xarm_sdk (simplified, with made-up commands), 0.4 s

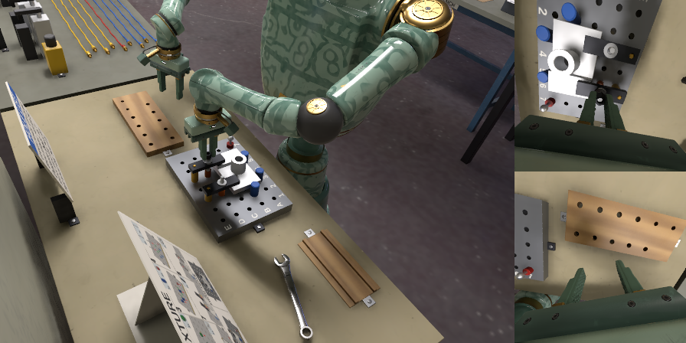R 304 -323 998, 1 0 -100, 26 -97 0, 56. L 374 -53 974, -1 1 -100, 98 -18 -1, 16. Base. Camera 871 563 1681, -54 -47 -69, -72 68 10
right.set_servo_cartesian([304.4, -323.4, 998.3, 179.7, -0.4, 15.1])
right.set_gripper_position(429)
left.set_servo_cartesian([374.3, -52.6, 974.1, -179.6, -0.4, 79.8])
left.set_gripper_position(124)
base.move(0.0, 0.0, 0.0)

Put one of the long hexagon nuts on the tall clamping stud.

right.set_servo_cartesian([304.4, -323.6, 998.2, 179.7, -0.4, 15.1])
left.set_servo_cartesian([374.6, -53.3, 968.2, -179.4, -0.4, 55.4])
left.set_gripper_position(54)
